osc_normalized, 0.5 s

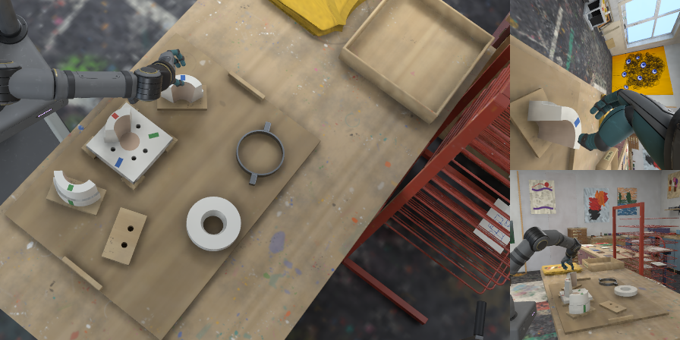R 335 431 147, 25 45 -86, -87 49 0, 38, tips 12 14 104, 18 65 105, 3 65 105. Base. Camera 1016 -78 1847, -20 28 -94, 58 80 12

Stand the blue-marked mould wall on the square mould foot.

[0.001, 0.013, -0.027, 0.000, -0.004, -0.008, 0.05, 0.000, 0.000, 0.000, 0.000, 0.000, 0.000, 0.000, 0.000, 0.000, 0.000, 0.000, 0.000]
